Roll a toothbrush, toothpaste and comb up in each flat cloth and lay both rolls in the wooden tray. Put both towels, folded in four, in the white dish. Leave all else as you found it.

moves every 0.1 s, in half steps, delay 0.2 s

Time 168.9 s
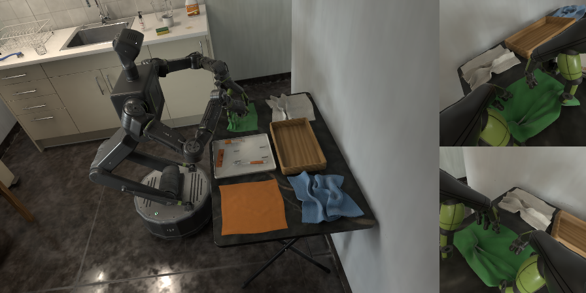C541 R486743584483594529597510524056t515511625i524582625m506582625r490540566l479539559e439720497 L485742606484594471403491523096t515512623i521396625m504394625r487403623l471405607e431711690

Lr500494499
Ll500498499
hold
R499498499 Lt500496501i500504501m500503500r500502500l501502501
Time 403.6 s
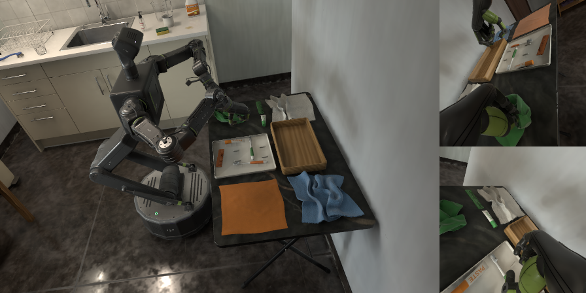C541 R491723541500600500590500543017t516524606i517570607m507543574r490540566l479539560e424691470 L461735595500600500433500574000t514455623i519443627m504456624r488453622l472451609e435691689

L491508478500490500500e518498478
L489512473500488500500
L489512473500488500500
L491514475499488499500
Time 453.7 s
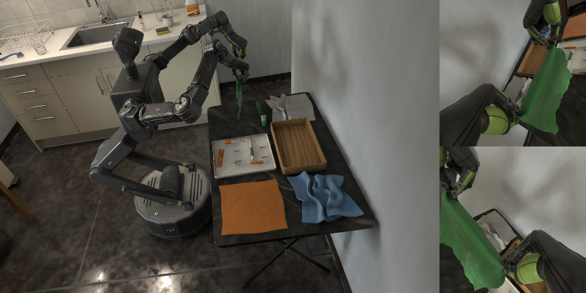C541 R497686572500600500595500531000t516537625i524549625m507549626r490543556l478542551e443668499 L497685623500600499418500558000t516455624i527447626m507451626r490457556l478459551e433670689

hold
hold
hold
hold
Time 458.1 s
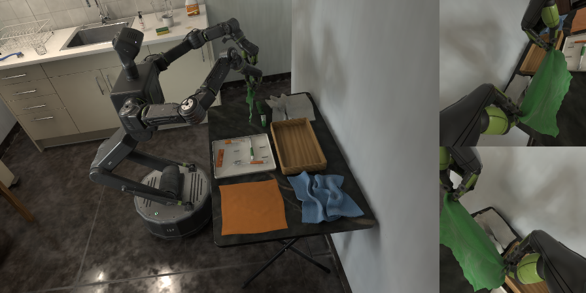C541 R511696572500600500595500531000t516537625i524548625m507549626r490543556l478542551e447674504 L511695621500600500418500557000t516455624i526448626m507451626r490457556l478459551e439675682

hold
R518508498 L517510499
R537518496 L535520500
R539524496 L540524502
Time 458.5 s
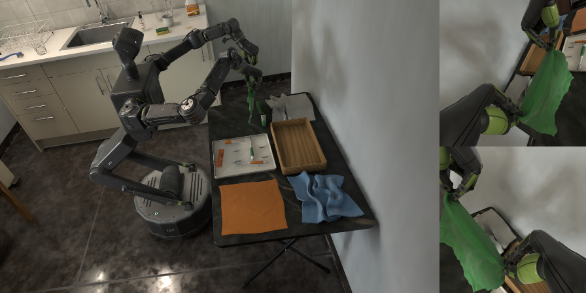C541 R513697572500600500595500531000t516537625i524548625m507549626r490543556l478542551e447674505 L512696621500600500418500557000t516455624i526448626m507451626r490457556l478459551e439675681

R530520498 L531520502
R518516498 L518516501501500499500e505502489
R508514497e501506501 L507512501
R497510497e500500497 L496508499
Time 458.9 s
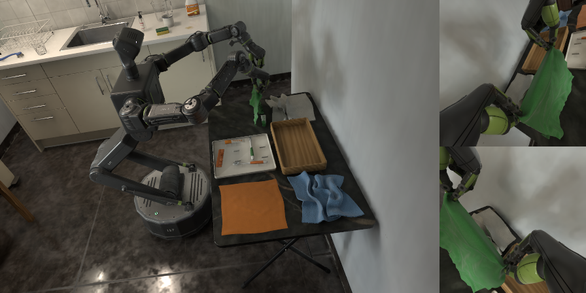C541 R520702572500600500595500531000t516537625i524548625m507549626r490543556l478542551e449677509 L520701621499600500418500557000t516455624i527448626m507451626r490457556l478459551e442677677

R487508499 L487508499
R477508498 L477508501
R472504498 L472504501
R467504500 L467506500
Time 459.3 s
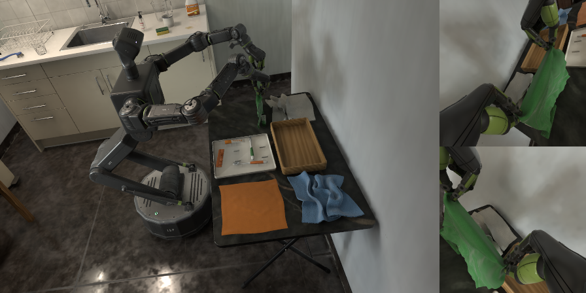C541 R518705572500600500595500531000t516537625i524548625m507549626r490543556l478542551e448677506 L518704621500600500418500557000t516455624i527448626m507451626r490457556l478459551e441678679

R466508498 L465508500
R465512497 L465512500
R465516497 L465516500
R463522498 L462520500
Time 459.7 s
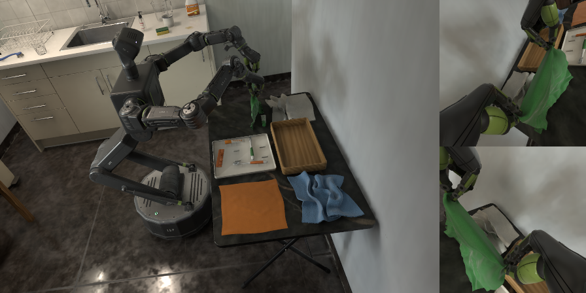C541 R511707572500600500595500531000t516537625i524548625m507549626r490543556l478542551e446679502 L511706621500600500418500557000t516455624i527448626m507451626r490457556l478459551e438680685

R460526498 L460526498
R458530498 L459530500
R458534498 L456532500
R456536500 L456534500
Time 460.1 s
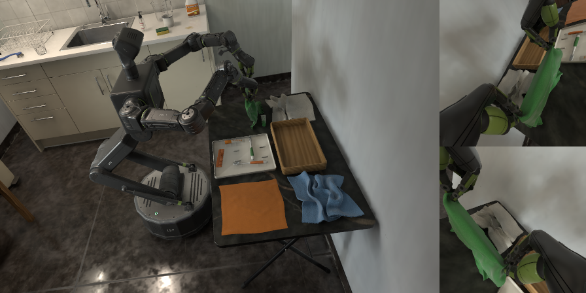C541 R503713572500600500595500531000t516537625i524548625m507549626r490543556l478542551e445682497 L503712621500600500418500557000t516455624i527448626m507451626r490457556l478459551e434683690

R455536499e491512480 L456536500
R455536499e489508479 L455538499
R458534498e492516485 L455536499
R458534498e492520485 L458532501
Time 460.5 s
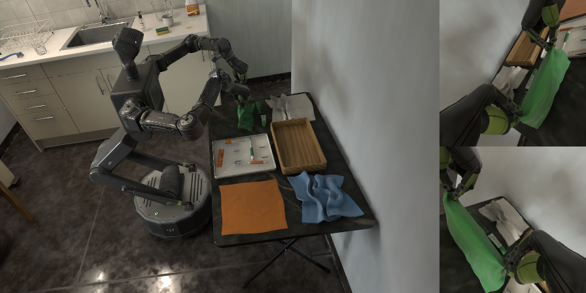C541 R494721572500600500595500531000t516537625i524548625m507549626r490543556l478542551e443685492 L493720621500600500418500557000t516455624i526448626m507451626r490457556l478459551e429686696

R460530498 L459530500
R459530500 L459530500
R460528498 L462528500
R460528498 L460528498e481504518
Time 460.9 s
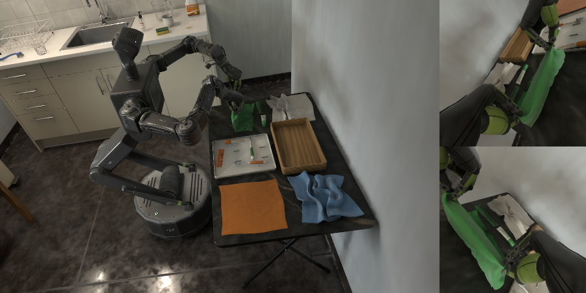C541 R485728572500600500595500531000t516537625i524548625m507549626r490543556l478542551e441689489 L484728621500600500418500557000t516455624i526448626m507451626r490457556l478459551e425689700

R460528498 L459528500
R460528498 L459526500
R460526498 L460526498
R462528500 L462526500
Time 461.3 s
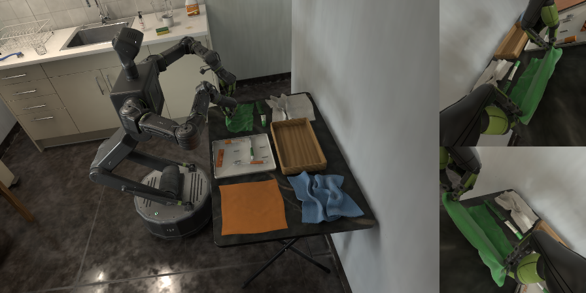C541 R476735572500600500595500531000t516537625i524548625m507549626r490543556l478542551e440693487 L476734621500600500418500557000t516455624i526448626m507451626r490457556l478459551e421691703

R463526498 L463526501
R465524500 L465524500
R467524500e497510497 L467524500
R472522498e497508497 L473522499
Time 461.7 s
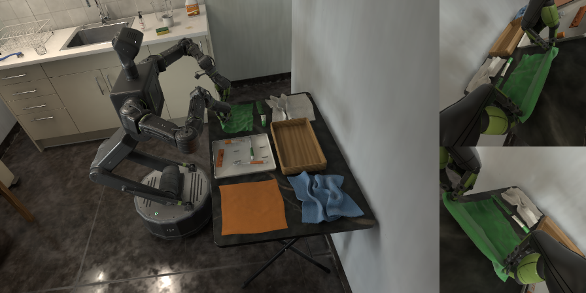C541 R469741572500600500595500531000t516537625i524548625m507549626r490543556l478542551e439697486 L468740621500600500418500557000t516455624i526448626m507451626r490457556l478459551e417694706

R474520498e497510497 L476520499
R479520499 L476518499
R482516499 L479516499
R482514499 L482514499
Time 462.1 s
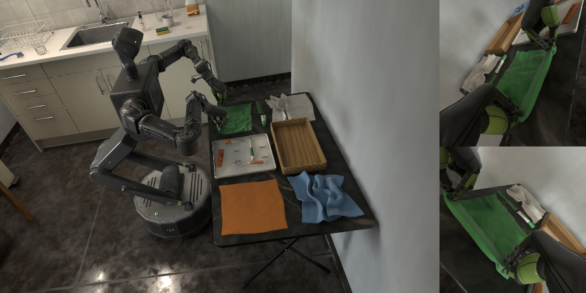C541 R463746572500600500595500531000t516537625i524548625m507549626r490543556l478542551e438699486 L463745622500600500418500557000t516455624i526448626m507451626r490457556l478459551e415696707

R483514498 L484514499
R487514499 L487514499
R490512499 L489510500
R493506499 L492504500
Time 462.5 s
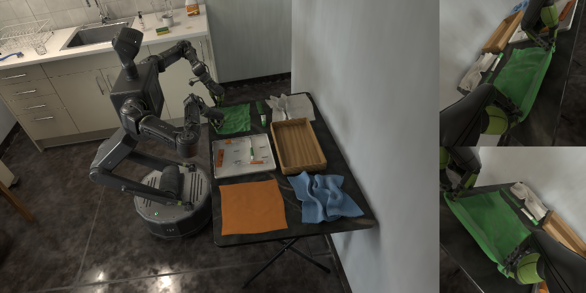C541 R460750572500600500595500531000t516537625i524548625m507549626r490543556l478542551e438701486 L460749621500600500418500557000t516455624i526448626m507451626r490457556l478459551e414697708

hold
hold
L500498500
Rt501518494
Rt500511496i499498499m499498497r500499502l500499501 Lt500495497i497505498m499501497r500501502l500501501
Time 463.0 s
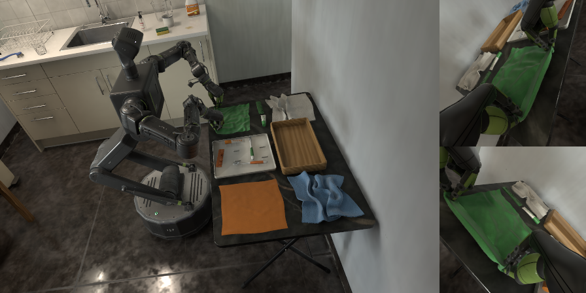C541 R459751572500600500595500531000t516537625i524548625m507549626r490543556l478542551e438702486 L459750621500600500418500557000t516455624i526448626m507451626r490457556l478459551e413698708

Rt500498498i501511501m500511499r500499504l500499503 Lt500510500i498493500m500490499r500502506l501502506
Rt499489499i501515500m500518500r500498508l501497506 Lt500519501i498484500m501481500r500503507l501502505
Rt500486499i500518500m500517499r500499505l501498507 Lt500522501i498483499m500483500r500501507l500501504
Ri499515500m500512500 Li499487499m500488500
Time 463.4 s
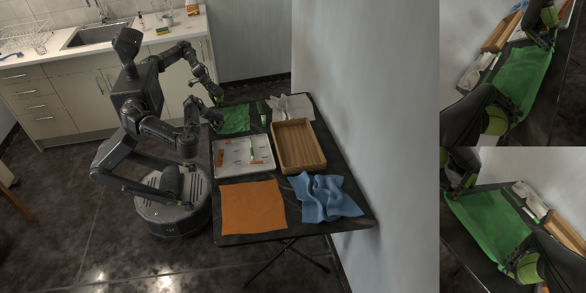C541 R459751572500600500595500531001t516538624i524553626m506555625r490542558l478541553e438702486 L459750622500600500418500557000t515458623i525445626m506447625r490459559l479460554e413698708

Rt500495500i499508500m500505500r500500502 Lt500506500i499495499r500499503l500500502
Rl500500501 Lt500501500r500500502
Rr500500502 Lt500499500
Rr500500502 Ll500500502
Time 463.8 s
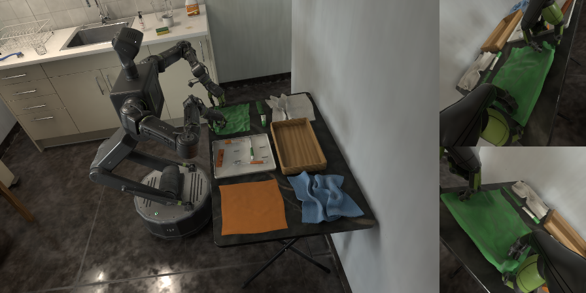C541 R459751572500600500595500531030t515524624i524569625m506570625r490541564l479539559e438702486 L459750622500600501418500557031t515477624i523430625m506431625r490460565l478461558e413698708

hold
Rr500499501
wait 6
R499496499
R499490499 L499492499
R499480499 L499484501
R497470497 L499474501
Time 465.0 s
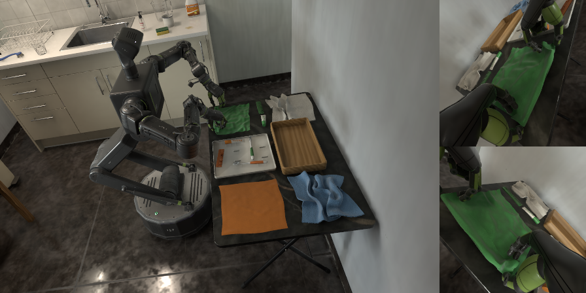C541 R459750572500600500595500532030t515524624i524569625m506570625r490540566l478539559e438702486 L459750622500600501418500557030t515476624i523430625m506431625r490460566l478461559e413698708

R498462496 L499466501
R500462494 L500462503
R500464494 L502462504500498500500
R504470490500504500500 L507462501500490500500
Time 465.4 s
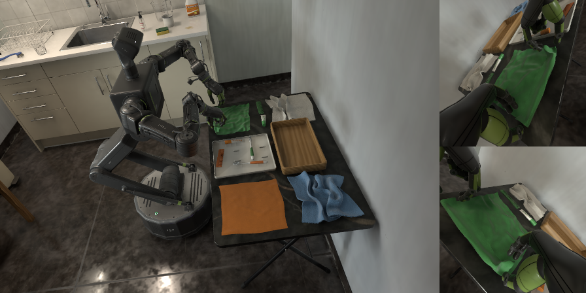C541 R459744571500600500595500531030t515524624i524569625m506570625r490540566l478539559e438698485 L459744622500600500418500557030t515476624i523430625m506431625r490460566l478461559e413695708

R509476484500508500500e495480490 L516462501500482500500
R515478476500510500500 L527462501500478500500
R522478468500510500500 L538462500500478500500
R528480458500510500500 L551460501500478500500
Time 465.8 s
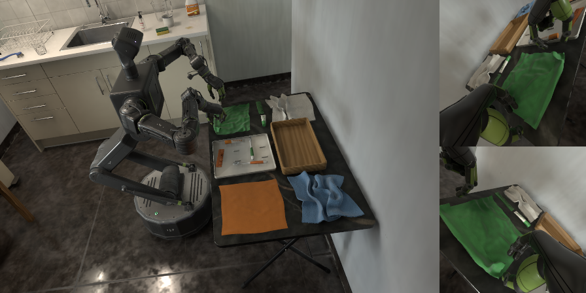C541 R461738569500600500596500528030t515524624i524569625m506570625r490540566l478539559e437694483 L462736623500600500413500549030t515476624i523430625m506431625r490460566l478461559e416692707

R534480452500510500500 L559456501501476499500
R539482444500510500500 L565456501501476499500
R545482438500510500500 L565456501500478500500
R550484432500510500500 L540472502e518478484
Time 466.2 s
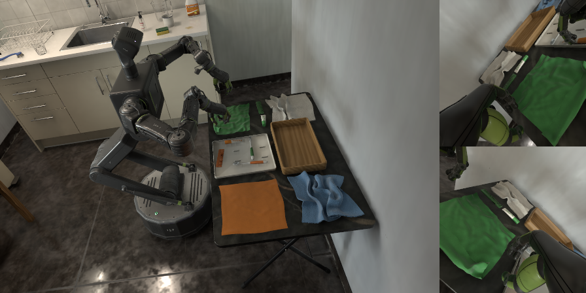C541 R468734559500600500598500520030t515524624i524569625m506570625r490540566l478539559e431692476 L474727623500600500406500533030t515476624i523430625m506431625r490460566l478461559e423688701

R554488428499510499500 L511490500500496497500e504488496
R557488422500510497500e465492470
R554490425501510499500
R534494452 L499498501
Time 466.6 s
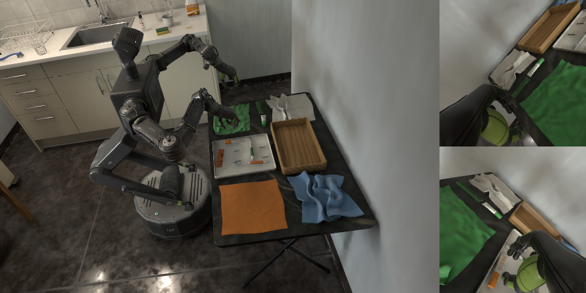C541 R480731544500600500599500513030t515524624i524569625m506570625r490540566l478539559e423691469 L481723623500600500403500526030t515476624i523430625m506431625r490460566l478461559e426686699

R512498484
hold
hold
hold
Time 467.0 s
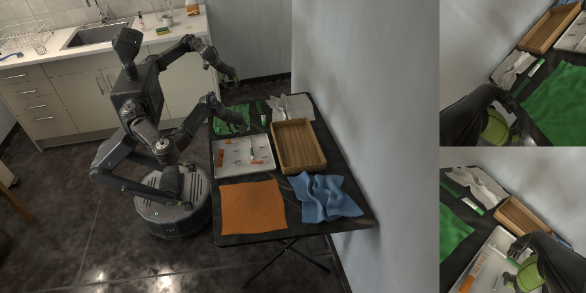C541 R487730535500600501600500509030t515524624i524569625m506570625r490540566l478539559e421690467 L481723623500600500403500526030t515476624i523430625m506431625r490460566l478461559e425686699

hold
R497498503
L499498501
R497498503
